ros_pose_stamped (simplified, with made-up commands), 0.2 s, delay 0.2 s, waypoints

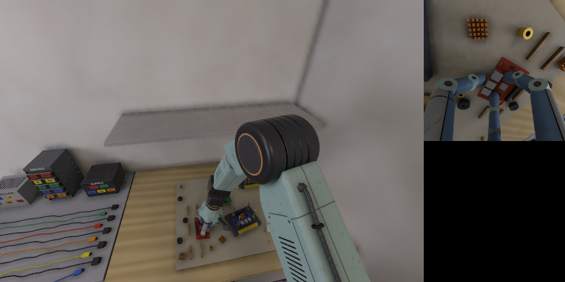R 439 156 28, 1 20 -98, -3 98 20, 36, tips 0 -26 146, 22 13 147, -23 13 146. Base. Camera 56 195 734, 81 -14 -56, -17 -99 0
pose: {position: {x: 0.4393, y: 0.1557, z: 0.0279}, orientation: {x: -0.014, y: 0.995, z: 0.102, w: 0.006}}
gripper: {position: 0.0360}
thumb: {thumb_x: 0.0000, thumb_y: -0.0258, thumb_z: 0.1459}
index: {index_x: 0.0224, index_y: 0.0128, index_z: 0.1466}
middle: {middle_x: -0.0229, middle_y: 0.0131, middle_z: 0.1464}
base: {forward: 0.0000, left: 0.0000, turn_left: 0.000}

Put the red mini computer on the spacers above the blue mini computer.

pose: {position: {x: 0.4395, y: 0.1557, z: 0.0274}, orientation: {x: -0.013, y: 0.995, z: 0.102, w: 0.006}}
gripper: {position: 0.0254}
thumb: {thumb_x: 0.0000, thumb_y: -0.0212, thumb_z: 0.1453}
index: {index_x: 0.0156, index_y: 0.0083, index_z: 0.1446}
middle: {middle_x: -0.0161, middle_y: 0.0096, middle_z: 0.1444}
base: {forward: 0.0007, left: -0.0005, turn_left: 0.000}
